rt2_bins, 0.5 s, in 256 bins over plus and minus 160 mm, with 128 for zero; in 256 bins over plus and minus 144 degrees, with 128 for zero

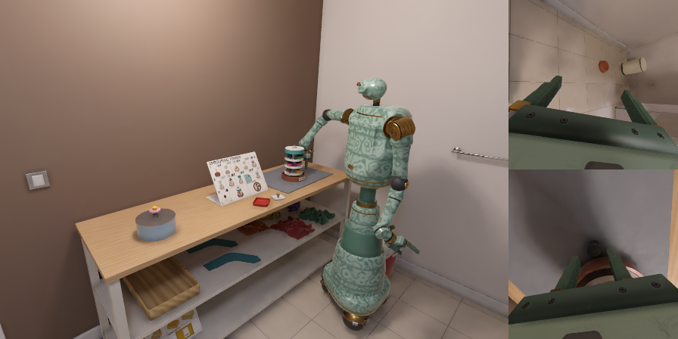R 209 -612 934, -1 0 -100, -45 89 0, 50. L -77 325 689, -75 26 -60, -18 80 57, 110. Base. Camera 1065 1473 1621, -19 -93 -30, -98 20 0

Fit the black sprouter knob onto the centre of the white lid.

0 129 131 100 128 128 128 139 128 128 128 128 128 128 0 128 128 128
